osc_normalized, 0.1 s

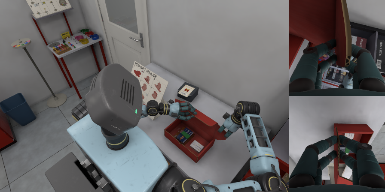R 540 -170 193, 1 23 -97, -100 4 0, 0, tips 18 -4 130, 19 8 131, -19 7 130, -19 -5 130. L 512 -1 246, 64 -75 -18, 26 -1 96, 0, tips 18 6 130, 19 -6 131, -19 -4 130, -19 8 130. Base. Camera -68 -279 991, 47 54 -70, 69 -72 -8

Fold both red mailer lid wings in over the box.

[0.001, -0.002, -0.001, 0.000, 0.000, 0.000, 1.00, -0.002, -0.003, 0.006, 0.000, 0.000, 0.000, 0.003, -0.006, -0.006, 0.000, 0.000, 0.000, 0.011, -0.004, 0.013, 0.007, 0.153, 0.003, 1.00, 0.000, 0.000, 0.000, 0.000, 0.000, 0.000, 0.000, 0.000, 0.000, 0.000, 0.000, 0.000, 0.000, 0.000, 0.000]
